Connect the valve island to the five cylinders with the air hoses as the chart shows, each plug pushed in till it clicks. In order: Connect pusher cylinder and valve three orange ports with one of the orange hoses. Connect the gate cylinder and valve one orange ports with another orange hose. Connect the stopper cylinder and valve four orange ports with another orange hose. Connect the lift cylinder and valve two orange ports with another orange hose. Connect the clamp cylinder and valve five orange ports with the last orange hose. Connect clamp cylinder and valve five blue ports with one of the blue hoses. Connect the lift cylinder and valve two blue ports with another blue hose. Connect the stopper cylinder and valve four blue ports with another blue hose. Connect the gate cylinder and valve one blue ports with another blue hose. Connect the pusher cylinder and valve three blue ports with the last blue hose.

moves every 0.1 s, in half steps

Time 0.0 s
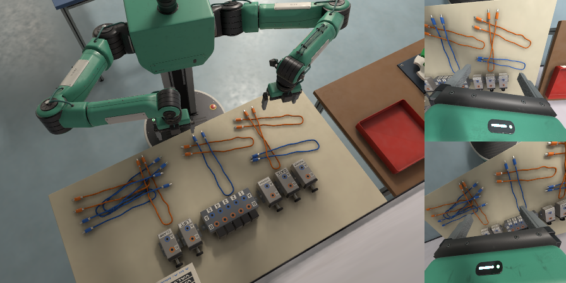C565 R466770381500600500597500522110e374728380 L564772413500600500597500524110e617730488

R498498502 L498498502
B497503506
B490510520
B481518538
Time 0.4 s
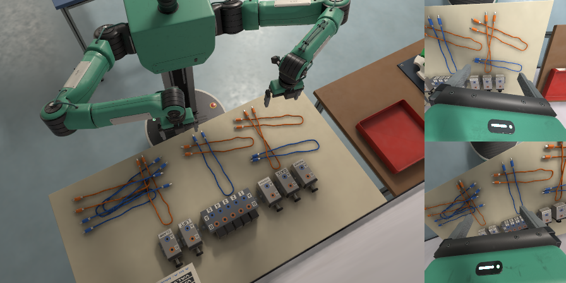C565 R472771384500600500597500526110e378728380 L569772419500600501596500527110e619730494

B474525551
B471529558
B472528556
B477522547
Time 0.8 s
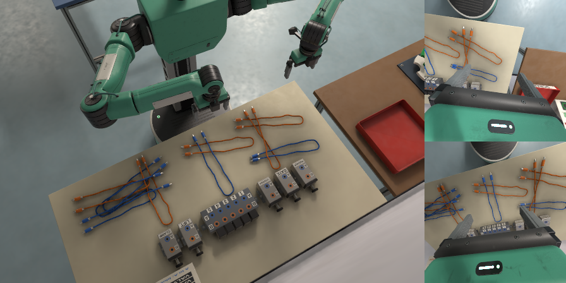C565 R502770405499600499591501541110e407728383 L591772456499600500590501543110e626731535

B485514531
hold
hold
hold
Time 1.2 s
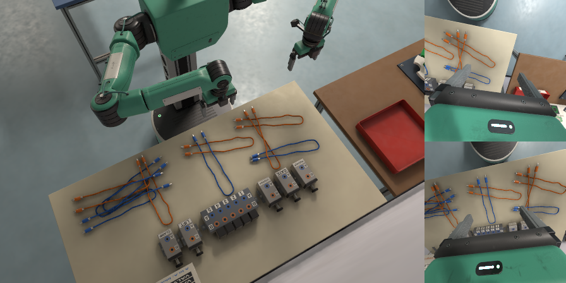C565 R505771407500600500590500545110e416729385 L593772461500600500589500546110e627730547

hold
hold
hold
hold
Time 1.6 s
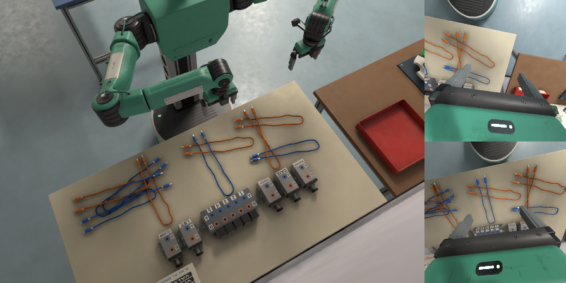C565 R506770409500600500589501545110e417728385 L594772463500600500589500546110e627731548

hold
hold
hold
hold
